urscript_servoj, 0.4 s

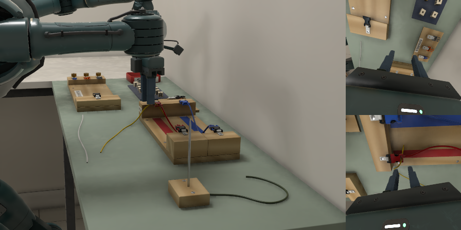R joints 91 3 -91 81 -89 89 68, 442 64 882, 0 0 -100, 19 -98 0, 25. L joints 100 52 -90 98 97 -97 135, 475 262 952, 0 0 -100, 100 -1 0, 47. Torso joints 311. Base. Camera 120 -1278 1222, 27 92 -27, 96 -28 2
servoj([1.5898, 0.0538, -1.5831, 1.4212, -1.5541, 1.5618, 1.1798]) # right
rq_move(196) # right
servoj([1.7459, 0.9118, -1.5740, 1.7034, 1.6961, -1.6872, 2.3595]) # left
rq_move(146) # left
set_torso([0.311])
set_base([0.000, 0.000, 0.0000])

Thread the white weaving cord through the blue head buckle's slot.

servoj([1.6033, 0.0539, -1.5724, 1.4209, -1.5427, 1.5749, 1.1798]) # right
rq_move(150) # right
set_base([0.000, 0.000, 0.0001])
